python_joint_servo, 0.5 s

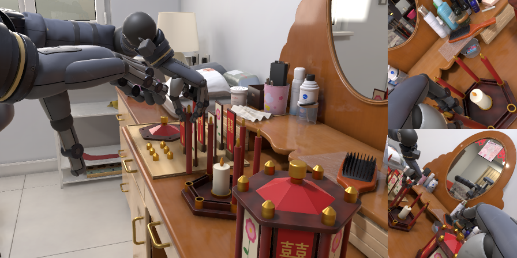R joints 78 109 -70 124 146 -42 -53, 401 -331 322, 33 37 -86, 58 64 50, 96, tips 15 -12 123, 21 106 124, 4 106 125, -13 107 122, -28 104 102. L joints 80 34 -76 118 49 -95 77, 518 80 209, 2 2 -100, -100 0 -2, 7, tips 14 -33 124, 24 -54 125, 6 -56 125, -10 -43 56, -22 -42 51. Torso joints 650. Base. Camera 464 -749 462, 7 94 -32, 100 -7 1
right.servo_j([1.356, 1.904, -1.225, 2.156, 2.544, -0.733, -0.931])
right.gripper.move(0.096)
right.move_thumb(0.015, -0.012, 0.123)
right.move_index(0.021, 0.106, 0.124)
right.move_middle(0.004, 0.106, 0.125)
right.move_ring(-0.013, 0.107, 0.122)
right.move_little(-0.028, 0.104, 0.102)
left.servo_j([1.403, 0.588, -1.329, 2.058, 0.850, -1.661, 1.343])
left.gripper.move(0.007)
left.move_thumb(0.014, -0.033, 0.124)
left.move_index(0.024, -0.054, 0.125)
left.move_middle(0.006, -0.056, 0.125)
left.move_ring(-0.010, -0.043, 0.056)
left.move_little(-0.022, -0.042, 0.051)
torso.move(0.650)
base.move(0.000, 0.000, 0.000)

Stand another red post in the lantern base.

left.servo_j([1.365, 0.591, -1.352, 2.061, 0.802, -1.635, 1.356])
left.gripper.move(0.000)
left.move_thumb(0.015, -0.040, 0.122)
left.move_index(0.023, -0.050, 0.124)
left.move_middle(0.006, -0.052, 0.124)
left.move_little(-0.021, -0.041, 0.052)
